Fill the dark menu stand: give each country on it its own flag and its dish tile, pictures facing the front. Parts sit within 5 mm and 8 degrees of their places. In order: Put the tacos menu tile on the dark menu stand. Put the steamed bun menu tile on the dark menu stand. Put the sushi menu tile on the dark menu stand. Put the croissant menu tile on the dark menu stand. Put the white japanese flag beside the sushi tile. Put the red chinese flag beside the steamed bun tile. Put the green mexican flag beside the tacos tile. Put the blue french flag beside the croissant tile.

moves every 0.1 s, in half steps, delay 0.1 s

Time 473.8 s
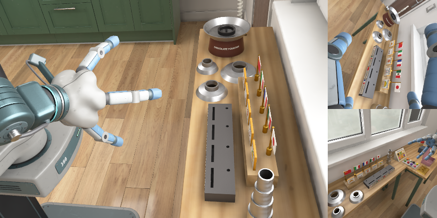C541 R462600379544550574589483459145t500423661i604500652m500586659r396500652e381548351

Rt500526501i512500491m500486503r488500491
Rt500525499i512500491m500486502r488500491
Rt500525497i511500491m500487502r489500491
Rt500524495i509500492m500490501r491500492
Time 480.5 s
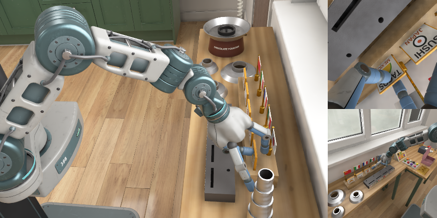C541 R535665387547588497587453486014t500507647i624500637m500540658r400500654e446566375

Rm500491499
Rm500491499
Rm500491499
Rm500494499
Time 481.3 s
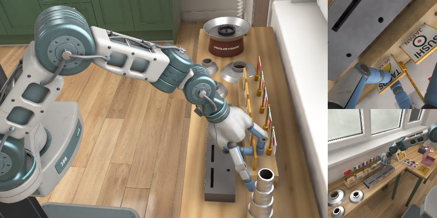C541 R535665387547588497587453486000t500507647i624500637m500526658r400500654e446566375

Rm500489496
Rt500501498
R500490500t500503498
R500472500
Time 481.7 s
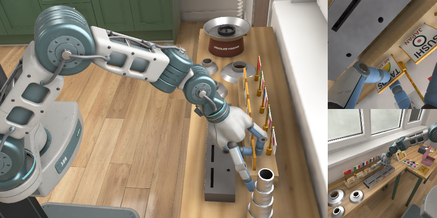C541 R535665387547588497587453486000t500506647i624500637m500524658r400500654e446566375

R494460513500502500500
R477462533
R459470557
R443476577499502498500
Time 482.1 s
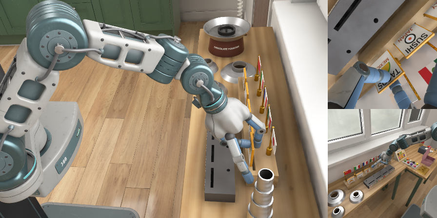C541 R533658390547588497587453485000t500506647i624500637m500524658r400500654e443563376

R437482592e457484537
R437484598
R445498591
R453520584
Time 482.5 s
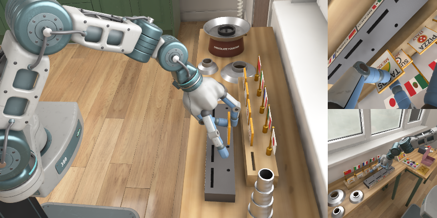C541 R520654408548588496587452485000t500506647i624500637m500524658r400500654e435559383

R467536561
R483538531
R495528510
R499516503
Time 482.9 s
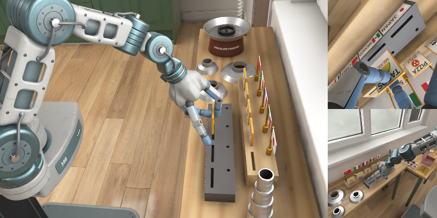C541 R513659420548588496587452485000t500506647i624500637m500524658r400500654e435560390

hold
hold
hold
R501506497499500498500
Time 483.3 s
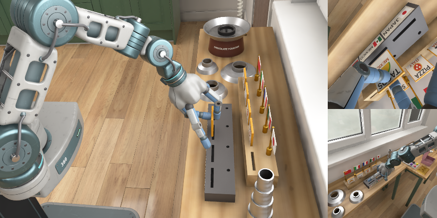C541 R513662421548588496587452485000t500506647i624500637m500524658r400500654e435561391

R501512497501500496500
R501516497
R500516500
R500518500
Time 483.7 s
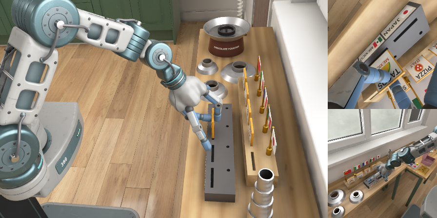C541 R513664421549587496586451485000t500506647i624500637m500524658r400500654e436562392

R500518500
R499516498499500498500
R498512501
R498506501
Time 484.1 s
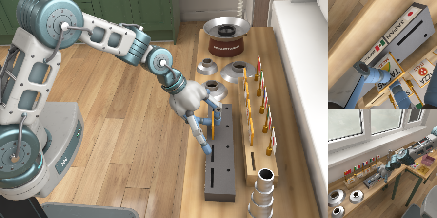C541 R513667420549587496586451485000t500506647i624500637m500524658r400500654e437564393

R500502500
hold
hold
hold
Rt500502499m500505499r487500492
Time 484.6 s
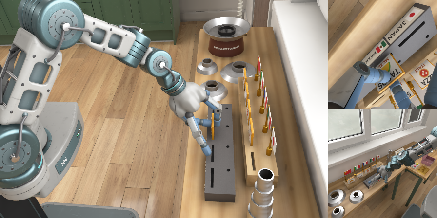C541 R513668420550587496585450485000t500506647i624500637m500524658r400500654e437564393

Rt500503499
Rt500503500m500505499r487500492
Rm500505499r488500491
Rm500505499r488500491
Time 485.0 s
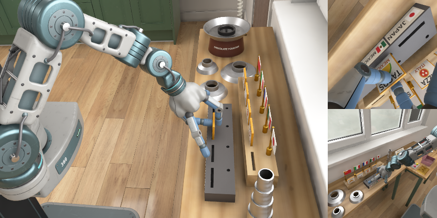C541 R513668421550587496585450485002t500509646i624500637m500529657r388500647e437564393

Rt500498501m500505499r489500491
Rt500498500m500508500
Rm500508501
Rm500505501r497500497
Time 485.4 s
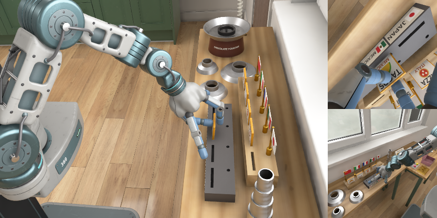C541 R513668421550587496585450485009t500508647i624500637m500536656r375500637e437564393

Rr497500497
hold
hold
R496482501
R493466504
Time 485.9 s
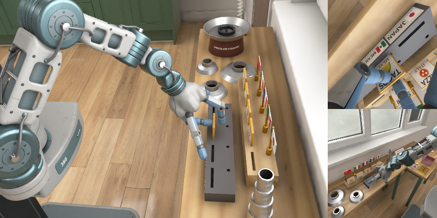C541 R513668421550587496585450485014t500507647i624500637m500541657r371500634e437564393

R505462517
R523468533
R546470552501498502500
R561470565e535522531
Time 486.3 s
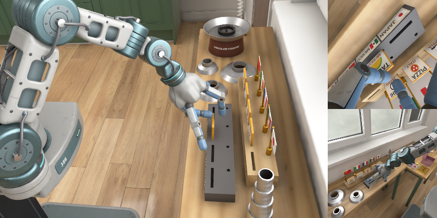C541 R515661424550587496585450485014t500507647i624500637m500541657r371500633e436562393

R569470570503498501500
R569472570503498503500
R566470569
R559470567503500501500
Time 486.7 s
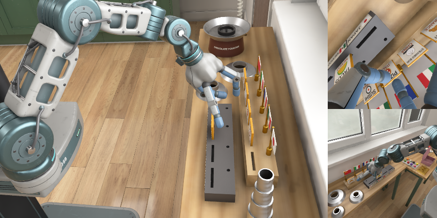C541 R528655438548588498587452485014t500507647i624500637m500541657r371500633e446567401

R543472556
R527478540502500499500
R513488521
hold
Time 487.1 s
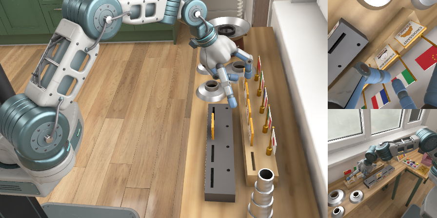C541 R537650450547588499587453485014t500507647i624500637m500541657r371500633e453570409

hold
hold
hold
hold
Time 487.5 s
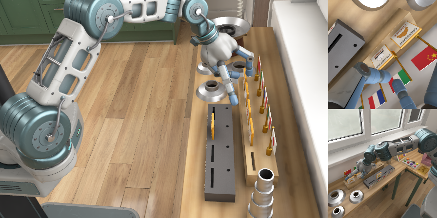C541 R538649450547588499587453485014t500507647i624500637m500541657r371500633e454570410

hold
hold
hold
hold
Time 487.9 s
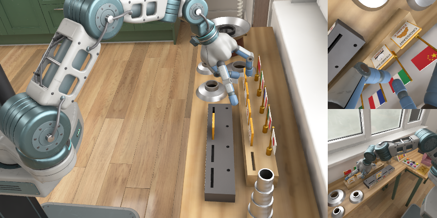C541 R538649450547588499587453485014t500507647i624500637m500541657r371500633e454570410

hold
hold
R512524498
R524548497501500502500
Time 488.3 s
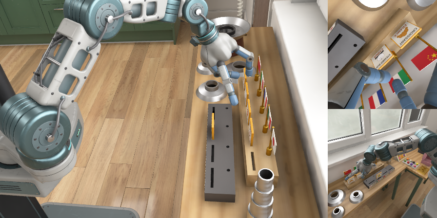C541 R538649450547588499587453485014t500507647i624500637m500541657r371500633e454570410

R526562496
R520556496
R510546499
R508536499
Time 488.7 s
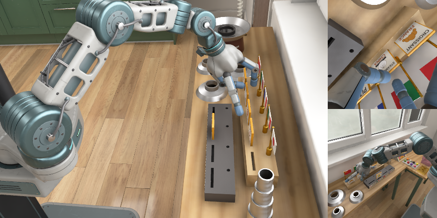C541 R542660450546589499587454485014t500507647i624500637m500541657r371500633e459575411

R504520501
hold
hold
hold
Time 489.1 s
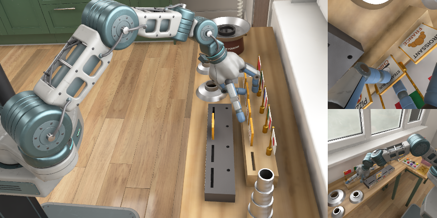C541 R543665450547588500587454484014t500507647i624500637m500541657r371500633e460578412

hold
hold
Rm500494501
Rm500495502
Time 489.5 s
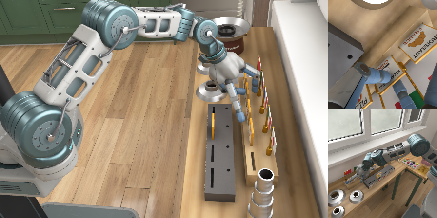C541 R543665450547588500587454484014t500507647i624500637m500541657r371500633e460578412

Rm500495502
Rm500493500
Rm500491499
Rm500491499
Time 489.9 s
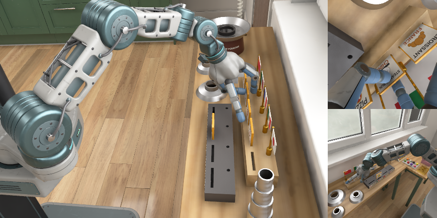C541 R543665450547588500587454484008t500507647i624500637m500534659r371500633e460578412

Rm500493499
hold
Rm500494499
Rm500492497
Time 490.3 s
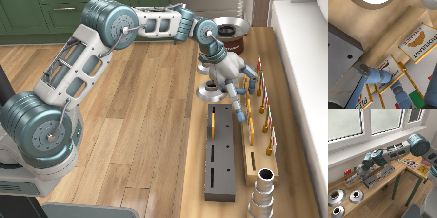C541 R543665450547588500587454484001t500507647i624500637m500527658r371500633e460578412

Rt500501499m500491496
Rm500490496
Rt500502498
R500490500m500490496
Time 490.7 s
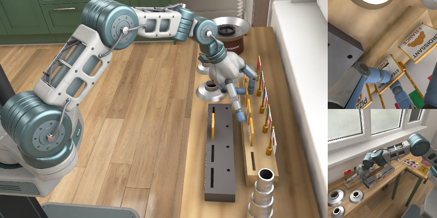C541 R543665450547588500587454484000t500507647i624500637m500525658r371500633e460578412

R500470500
R491450492
R472440477499502498500
R458442453499502496500e449460453
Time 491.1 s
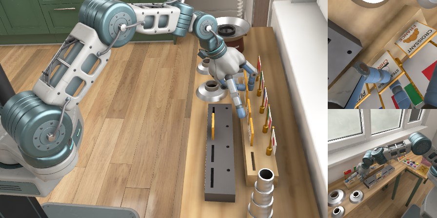C541 R543659449547588500587454485000t500506647i624500637m500524658r371500633e459575411

R449450426
R449462405
R453470398500502500500
R452480396
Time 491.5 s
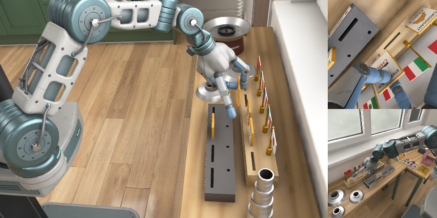C541 R533649436549587499586452484000t500506646i624500637m500524658r371500633e447566399

R450488394
R444504398
R439526406
R437546421
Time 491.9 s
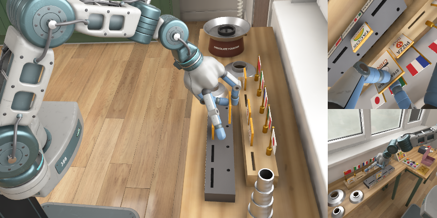C541 R523646414549587499586451483000t500506646i624500637m500524658r371500633e435558384

R443558439
R456560460
R477550480e497514499
R492532496
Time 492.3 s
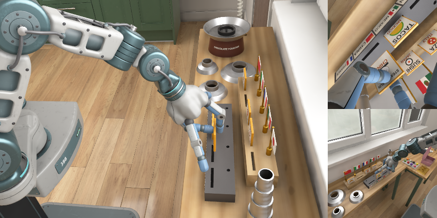C541 R511657401549587499586452483000t500506646i624500637m500524658r371500633e428556378

R500514500
hold
hold
hold
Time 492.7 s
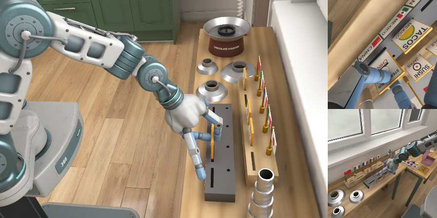C541 R510662400549587499586452483000t500506646i624500637m500524658r371500633e429558379

R499506498502498499500
R499512498501498497500
R499516498
R500516500
R500518500
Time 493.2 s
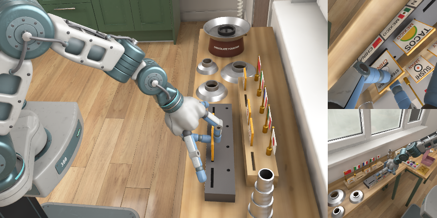C541 R510664400550587500586451484000t500506646i624500637m500524658r371500633e429559379

R500518500499500498500
R498516501
R498514501
hold
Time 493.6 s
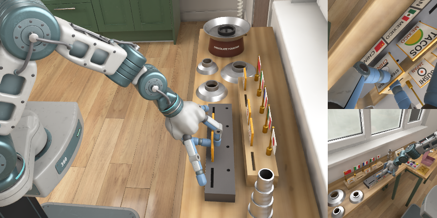C541 R510667400550587499585450484000t500506646i624500637m500524658r371500633e431560380

hold
hold
Rt500501500m500506499
Rt500502500
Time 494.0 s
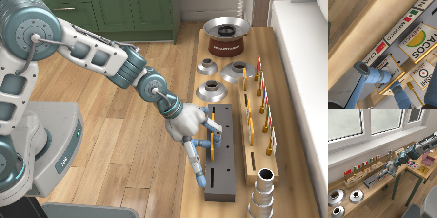C541 R510668400550586499585450484000t500506646i624500637m500524658r371500633e431561380

Rm500505499
Rt500502500m500505499
Rm500505499
R500500500t500500499m500508500
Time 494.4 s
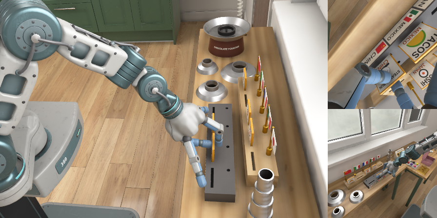C541 R510668400550587499585450484004t500508647i624500637m500531657r371500633e431561380

Rt500499500m500509501
Rt500498500
hold
hold
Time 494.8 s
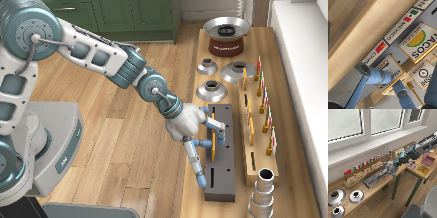C541 R510668400550586499585450484013t500508646i624500637m500540657r371500633e431561380

hold
R496484501
R494466502
R505456509
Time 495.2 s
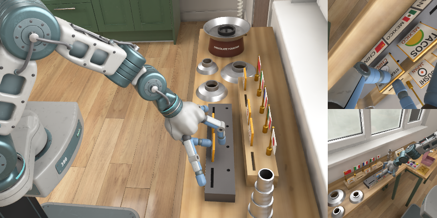C541 R510666400550586499585450484015t500507646i624500637m500541657r371500633e431560380

R526458517
R553458523501500502500
R571458526499498504500
R579458525499498504500
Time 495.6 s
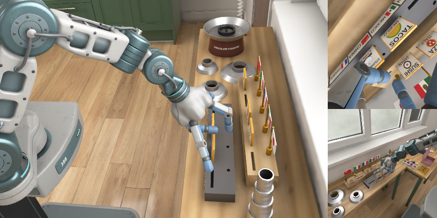C541 R517657403549587500586451484015t500507646i624500637m500541657r371500633e431558379

R579462523
R561470520501500502500
R541478516
R519488508
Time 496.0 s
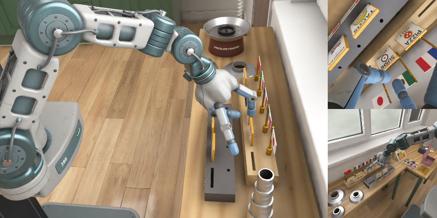C541 R531650408547588500587454485015t500507646i624500637m500541657r371500633e440560382

hold
hold
R500500500
hold
R506514500
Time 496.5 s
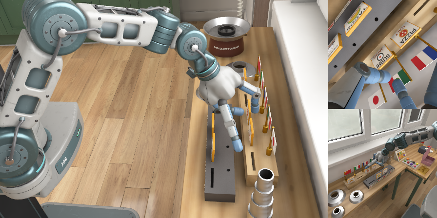C541 R532649409547588500587453485015t500507646i624500637m500541657r371500633e442561383

R516536497
R522554497499500503500e530532507
R520560498
R516552497
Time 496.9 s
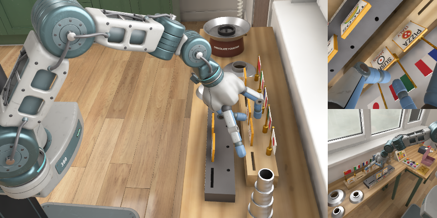C541 R535655408547588500587454485015t500507646i624500637m500541657r371500633e446564384

R512540498
R506526500
R502514499
hold
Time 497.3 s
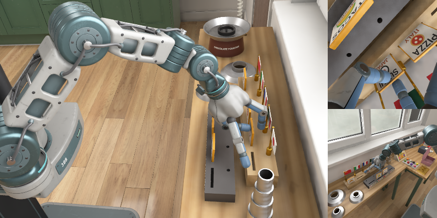C541 R538664408546589499588454485015t500507646i624500637m500541657r371500633e451569386

R500500500
hold
Rm500493500
Rm500495501
Rm500495501
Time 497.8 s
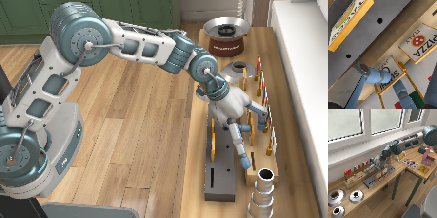C541 R538665408546589499588454485014t500507646i624500637m500540657r371500633e451569386

Rm500494501
Rm500493500
Rm500492500
Rm500492499
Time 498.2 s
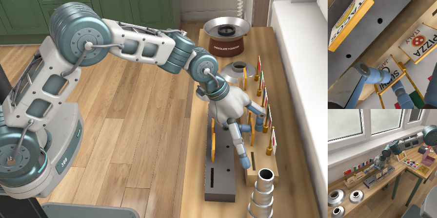C541 R538665408546589499588454485006t500507646i624500637m500532658r371500633e451569386

hold
Rm500496499
Rt500501500m500494499
Rm500493498
